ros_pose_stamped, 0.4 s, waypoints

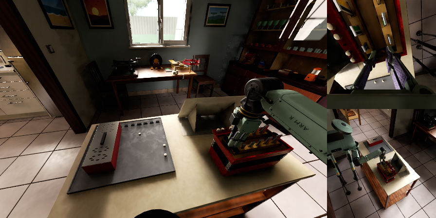R 513 -358 180, 0 0 -100, -96 28 0, 23. Base. Camera 243 -11 571, 81 -11 -58, -13 -99 0
pose: {position: {x: 0.5134, y: -0.3580, z: 0.1804}, orientation: {x: -0.601, y: 0.799, z: -0.001, w: 0.000}}
gripper: {position: 0.0230}
base: {forward: 0.0000, left: 0.0000, turn_left: 0.000}

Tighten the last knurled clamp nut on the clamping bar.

pose: {position: {x: 0.5134, y: -0.3580, z: 0.1804}, orientation: {x: -0.245, y: 0.970, z: 0.000, w: 0.001}}
gripper: {position: 0.0194}
base: {forward: 0.0000, left: -0.0001, turn_left: 0.000}
